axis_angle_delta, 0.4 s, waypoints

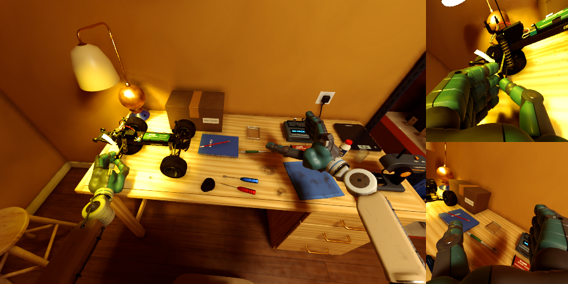R 627 -262 223, 87 48 -13, 49 -82 28, 156, tips 0 -96 181, 43 93 184, 14 93 184, -14 93 184, -43 93 184. L 539 495 73, 91 37 -21, 24 -85 -48, 0, tips 0 19 182, 43 -6 179, 14 -6 179, -14 -6 179, -43 -6 179. Camera 99 7 695, 70 6 -71, 8 -100 0

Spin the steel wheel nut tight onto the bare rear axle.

right position: 0.0 0.0 0.0
left position: 0.3 -0.2 -0.1; rotation: -0.87 -0.02 0.50 0.4; thumb: 0.0 -2.2 -1.1; index: 0.0 1.4 -0.8; middle: 0.0 1.4 -0.8; ring: 0.0 1.4 -0.8; little: 0.0 1.4 -0.8
